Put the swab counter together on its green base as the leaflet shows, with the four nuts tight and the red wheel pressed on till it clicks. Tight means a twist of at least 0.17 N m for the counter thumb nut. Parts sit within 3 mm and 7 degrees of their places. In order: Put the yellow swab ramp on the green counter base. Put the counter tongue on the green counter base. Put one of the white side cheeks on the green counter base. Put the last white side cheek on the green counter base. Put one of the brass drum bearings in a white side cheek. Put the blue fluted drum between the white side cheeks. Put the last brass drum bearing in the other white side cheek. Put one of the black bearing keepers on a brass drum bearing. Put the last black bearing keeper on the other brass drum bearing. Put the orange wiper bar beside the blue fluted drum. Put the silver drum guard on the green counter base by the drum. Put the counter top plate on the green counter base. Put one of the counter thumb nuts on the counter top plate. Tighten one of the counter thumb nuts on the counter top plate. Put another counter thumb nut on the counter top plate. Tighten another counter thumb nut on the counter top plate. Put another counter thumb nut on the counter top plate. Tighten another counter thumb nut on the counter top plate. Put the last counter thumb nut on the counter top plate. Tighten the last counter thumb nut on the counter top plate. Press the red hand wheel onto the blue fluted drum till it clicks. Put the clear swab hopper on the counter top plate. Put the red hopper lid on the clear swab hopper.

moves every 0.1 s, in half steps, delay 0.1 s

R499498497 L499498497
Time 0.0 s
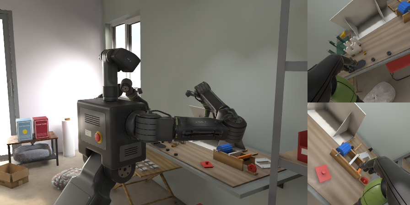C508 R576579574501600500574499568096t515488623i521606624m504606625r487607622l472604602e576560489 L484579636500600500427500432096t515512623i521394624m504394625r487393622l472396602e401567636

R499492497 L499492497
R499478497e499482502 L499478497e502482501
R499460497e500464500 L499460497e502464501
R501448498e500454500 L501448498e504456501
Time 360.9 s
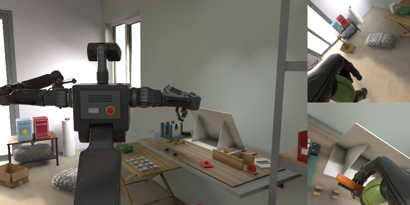C508 R550593712500600500595500531008t514533624i524555625m507557625r490543556l478542551e559555634 L348568669499600500537501407009t515471624i515436625m507456574r490460566l478461560e299542601

R429514604502466501500e447514577
R429516602503466499500
R434516595503468499500
R440514585502472501500
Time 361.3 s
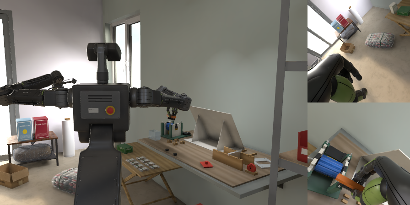C508 R534596735500600499584500554008t514533624i524555625m507557625r490543556l478542551e548559651 L348568669499600500537501407009t515471624i515436625m507456574r490460566l478461560e299542601

R459510562502478501500
R474506537502486501500
R490502516
hold
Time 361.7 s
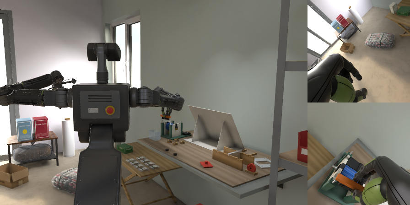C508 R526598747500600499576501565008t514533624i524555625m507557625r490543556l478542551e538560661 L348568669499600500537501407009t515471624i515436625m507456574r490460566l478461560e299542601

R503498497503500499500
hold
hold
hold
Rt503512497i498492497m499496499
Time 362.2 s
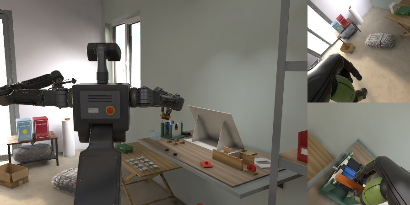C508 R526598747500600500576500565008t514533624i524555625m507557625r490543556l478542551e537560661 L348568669499600501537501407009t515471624i515436625m507456574r490460566l478461560e299542601

R503498497
R504498495
hold
hold
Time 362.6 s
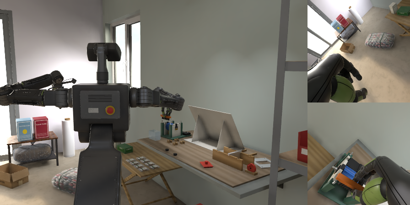C508 R527598747500600500576500565008t515533624i523555625m506557626r490543556l478542551e538560661 L348568669499600501537501407009t515471624i515436625m507456574r490460566l478461560e299542601

R501498498
hold
R508504501500502500500
R519514507501506498500
R526522511501508498500
R522528510501506498500
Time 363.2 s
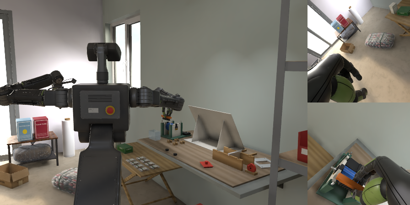C508 R528600748501600500577499564008t515533624i523555625m506557626r490543556l478542551e537561661 L348568669499600501537501407009t515471624i515436625m507456574r490460566l478461560e299542601

R514522507501504498500
R506510502
hold
hold
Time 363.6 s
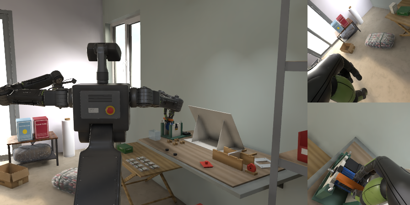C508 R532604750502600500579498561008t515533624i523555625m506557626r490543556l478542551e536562662 L348568669499600500537501407009t515471624i515436625m507456574r490460566l478461560e299542601

hold
R501500498
R501504498501500498500
R500508500
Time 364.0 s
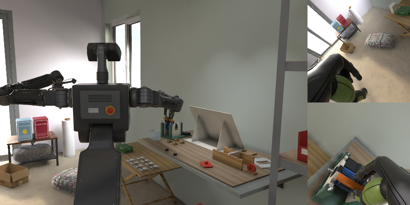C508 R532605750502600501579498561008t515533624i523555625m506557626r490543556l478542551e536562661 L348568669499600501537501407009t515471624i515436625m507456574r490460566l478461560e299542601

R500508500
R501508498
R501508496
R501508498
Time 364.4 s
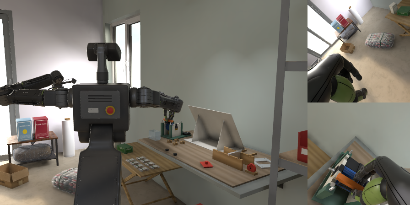C508 R532607750503600501579497561008t515533624i523555625m506557626r490543556l478542551e536563662 L348568669499600501537501407009t515471624i515436625m507456574r490460566l478461560e299542601

R501508498
R501508498
R501506498
R501506498
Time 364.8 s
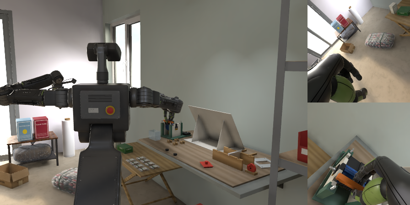C508 R532609750503600501579497561008t515533624i523555625m506557626r490543556l478542551e535564661 L348568669499600501537501407009t515471624i515436625m507456574r490460566l478461560e299542601

hold
hold
hold
R499500497
R499504497498500499500
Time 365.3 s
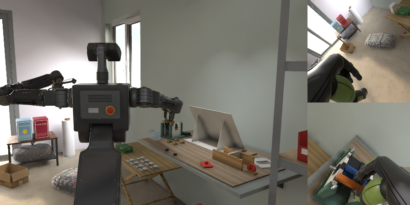C508 R532610750503600501579497561008t515533624i523555625m506557626r490543556l478542551e535565661 L348568669499600501537501407009t515471624i515436625m507456574r490460566l478461560e299542601

R499508497
R501510498
R501510498
R501510498
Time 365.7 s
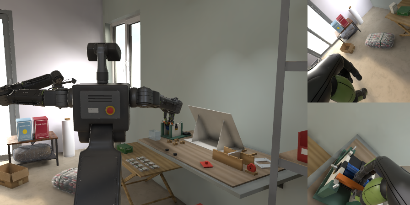C508 R532612750503600500579498561008t515533624i523555625m506556626r490543556l478542551e535565662 L348568669499600501537501407009t515471624i515436625m507456574r490460566l478461560e299542601

R501510498
R501508498e499498502
R501510498e500498500
Rt501511497i499491497
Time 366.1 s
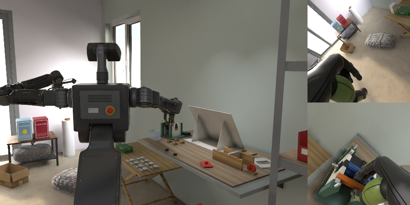C508 R532614750503600500579498561006t516535624i523555625m506556626r490543556l478542551e535566662 L348568669499600501537501407009t515471624i515436625m507456574r490460566l478461560e299542601

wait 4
R499502497
Rt500507498i498495498m500498499
R499502497500498500500t500502500i500499500m500499500
Rt500498500i500502500m500502500
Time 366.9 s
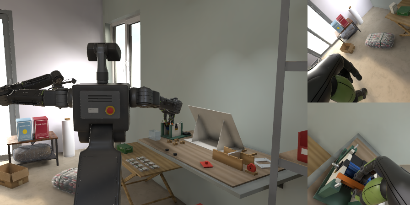C508 R532614750503600500579497561006t515534624i524554625m506556626r490543556l478542551e535566662 L348568669499600501537501407009t515471624i515436625m507456574r490460566l478461560e299542601

Rt500496500i501503500m500504500
Rt500493500i501509500m500509500r500500501l500500501
Rt500494500i500509500m500510500r500500503l500499504
Rt500498500i500509500m500510501r500499504l501497504
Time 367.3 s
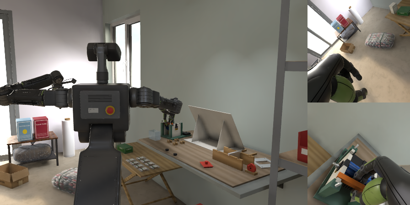C508 R531614750504600500579497562012t515531625i525558625m506558625r490543556l478542551e535566661 L348568669499600501537501407009t515471624i515436625m507456574r490460566l478461560e299542601

Rt500501500i499508500m500509501r500498507l500499504
R504498499r500499504
R506488500i499506501m501507502r499501503l500500502
R507476498r500500502
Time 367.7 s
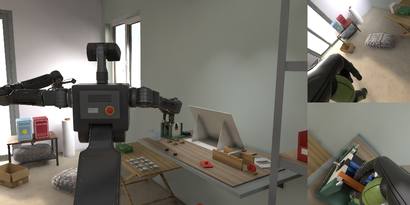C508 R531614750504600500579497562021t515529625i524564624m506564624r490541563l478540556e535566662 L348568669500600501537501407009t515471624i515436625m507456574r490460566l478461560e299542601

R505462498r500500502l501500502
R501452498i500499501m500497500
R501454498i501496501m500495500r500499501l500500502
R499468497i501496500r500499501
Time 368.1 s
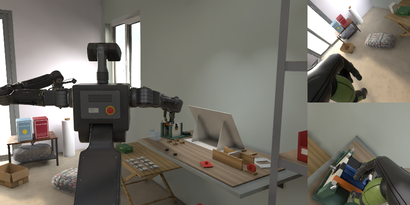C508 R532607750503600500579497562025t515529625i523569625m507569626r490541565l479540558e535563662 L348568669499600500537501407009t515471624i515436625m507456574r490460566l478461560e299542601

R501484498
Rr500500501
Rl501499501
hold
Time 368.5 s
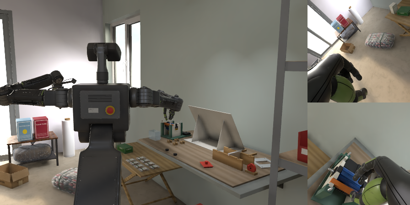C508 R532603750503600500579497562021t515529625i524564625m507565626r490540566l478540559e536562662 L348568669499600501537501407009t515471624i515436625m507456574r490460566l478461560e299542601

R503496492500502500500t500497500i500503500m500503500
R513490477500508500500
R526482456500514500500
R543472433500524500500
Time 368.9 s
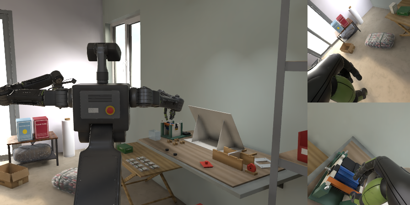C508 R533602747504600500581497559026t515527625i524567625m507567626r490540566l479539560e537562661 L348568669500600500537501407009t515471624i515436625m507456574r490460566l478461560e299542601

R555464413499530502500e553486453
R563460402499534502500e559478443
R565462396499536502500
R566466394499538502500
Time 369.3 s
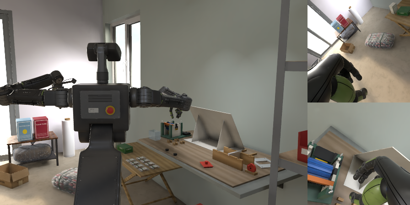C508 R545595728503600500592497539027t515526625i524567625m507568626r490540566l479539560e548559650 L348568669499600501537501407009t515471624i515436625m507456574r490460566l478461560e299542601

R566472394497538501500
R569478391497538501500
R570486389499538502500
R570492389500538500500
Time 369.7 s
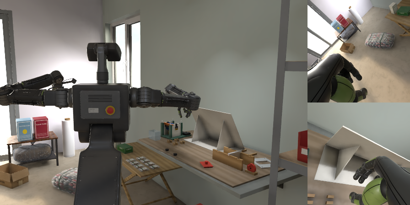C508 R559590705502600499599498512027t515526625i524567625m507568626r490540566l479539560e559555635 L348568669499600500537501407009t515471624i515436625m507456574r490460566l478461560e299542601

R568496388500536500500
R568498388497536501500
R568498388499538502500
R566498392499538502500
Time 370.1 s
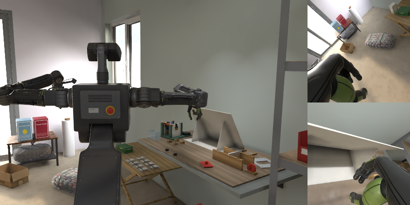C508 R573590681502600499599498485027t515526625i524567625m507568626r490540566l479539560e566548615 L348568669499600501537501407009t515471624i515436625m507456574r490460566l478461560e299542601

R566498392499536502500e503450414
R568498393500536500500e496456416
R569500391500536500500
R567504390500536500500
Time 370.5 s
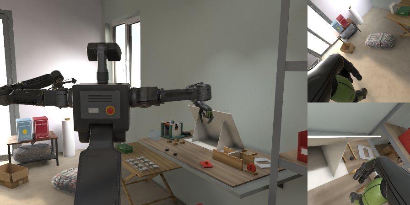C508 R587590658501600500591499459027t515526625i524567625m507568626r490540566l479539560e567537596 L348568669499600501537501407009t515471624i515436625m507456574r490460566l478461560e299542601

R566512392500538500500
R566522394498538499500
R565528396498538499500
R564534398500536500500e488490464
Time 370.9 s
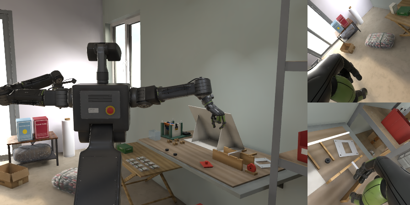C508 R601594634500600499576499435027t515526625i524567625m507568626r490540566l479539560e563529581 L348568669499600501537501407009t515471624i515436625m507456574r490460566l478461560e299542601

R561538401500534500500e491500471
R557538408500532500500
R547532421501528498500
R535520445501522498500
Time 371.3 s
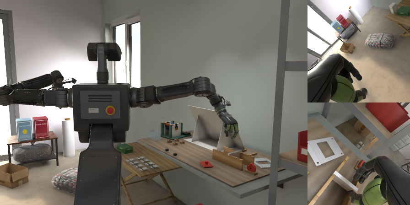C508 R614602614499600500558500418027t515526625i524567625m507568626r490540566l479539560e561528575 L348568669499600501537501407009t515471624i515436625m507456574r490460566l478461560e299542601

R520510467498514499500
R507504488
hold
hold
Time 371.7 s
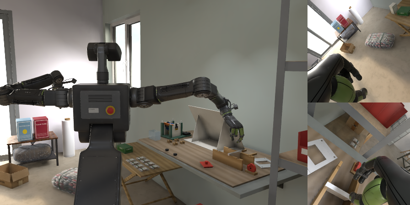C508 R618605607500600500551500414027t515526625i524567625m507568626r490540566l479539560e561528575 L348568669499600501537501407009t515471624i515436625m507456574r490460566l478461560e299542601

hold
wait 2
R497496503
R496496505
hold
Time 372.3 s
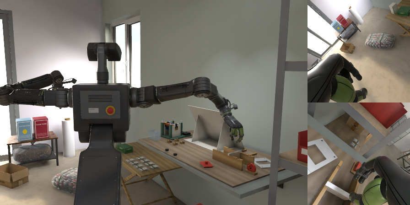C508 R617605608500600500551500414027t515526625i524567625m507568626r490540566l479539560e561528575 L348568669499600501537501407009t515471624i515436625m507456574r490460566l478461560e299542601

hold
hold
R499518504
R501538504503498499500
R502550507
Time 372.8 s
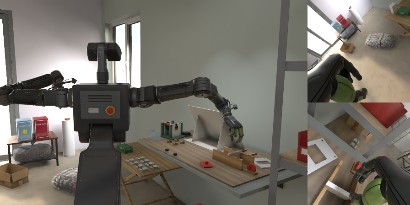C508 R617606608500600499551500414027t515526625i524567625m507568626r490540566l479539560e561528575 L348568669499600501537501407009t515471624i515436625m507456574r490460566l478461560e299542601

R502554505
R501552504
R499544502
R497534501
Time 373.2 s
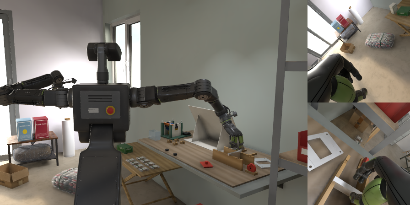C508 R618618609500600501552500414027t515526625i524567625m507568626r490540566l479539560e563532580 L348568669499600501537501407009t515471624i515436625m507456574r490460566l478461560e299542601

R497522501
R497510501
hold
hold
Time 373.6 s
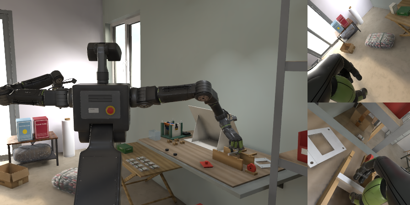C508 R618624609500600501552500414027t515526625i524567625m507568626r490540566l479539560e564533582 L348568669499600501537501407009t515471624i515436625m507456574r490460566l478461560e299542601

Rt500507500i500495500m500494500
hold
Ri500494500m500494500
Rt500505500i500494500m500494500
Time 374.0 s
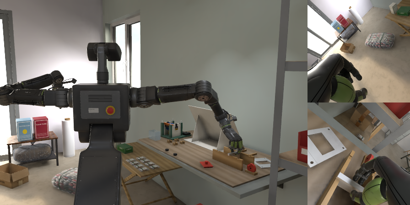C508 R618624609500600501552500414016t515532625i524563626m507562626r490540566l479539560e564533582 L348568669499600501537501407009t515471624i515436625m507456574r490460566l478461560e299542601

Rt500505500i500494500m500494500
Rt500505500i500494500m500494500
Rt500502499i499498499m500497498
Rt500507497i499497498m499496497r500500499l500500499
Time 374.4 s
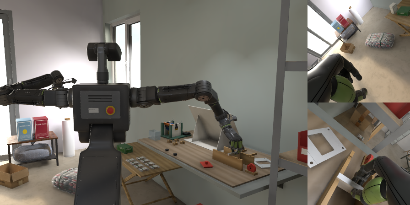C508 R618624609500600501552500414009t515534625i525558626m507558627r490540566l479539560e564533582 L348568669499600501537501407009t515471624i515436625m507456574r490460566l478461560e299542601

Rt501512496i498495498m499494497r500500497l500500497
Rt501514495i499493498m499493497l501500497
Rr500500497
Rm500492497r500500497l501501497
